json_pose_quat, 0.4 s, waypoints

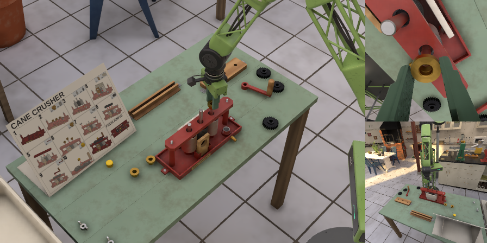R 677 -205 179, 0 0 -100, 57 -82 0, 33. Base. Camera 585 1069 1499, 10 -66 -74, -99 -16 1
{"arm": {"position": [0.677, -0.205, 0.179], "rotation": [0.000, -0.955, -0.297, 0.001], "gripper": 0.033}, "base": [0.000, 0.000, 0.000]}

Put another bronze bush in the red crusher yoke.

{"arm": {"position": [0.678, -0.205, 0.169], "gripper": 0.022}}
